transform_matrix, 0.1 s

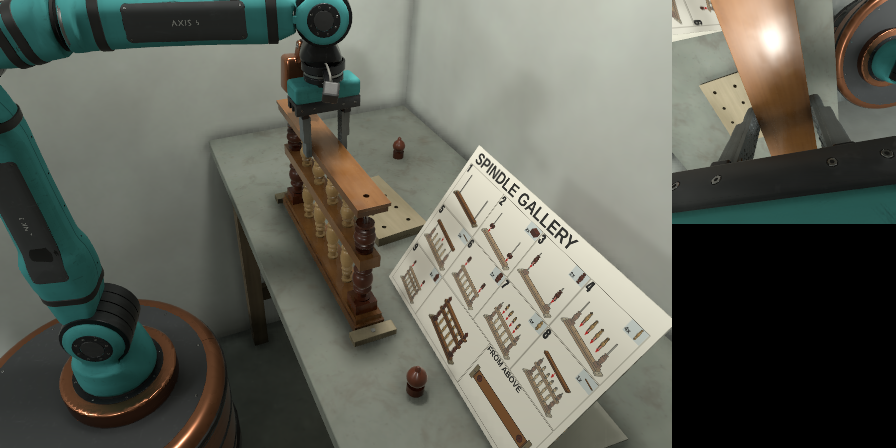R 548 -59 256, 0 -2 -100, -98 -19 0, 54. Camera 413 -864 718, 15 78 -61, 98 -19 0
matrix: 0.188 -0.982 0.002 0.548 -0.982 -0.188 -0.020 -0.059 0.020 0.001 -1.000 0.256; gripper: 0.054

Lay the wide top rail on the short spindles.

matrix: 0.188 -0.982 0.003 0.548 -0.982 -0.188 -0.012 -0.059 0.012 -0.001 -1.000 0.249; gripper: 0.044
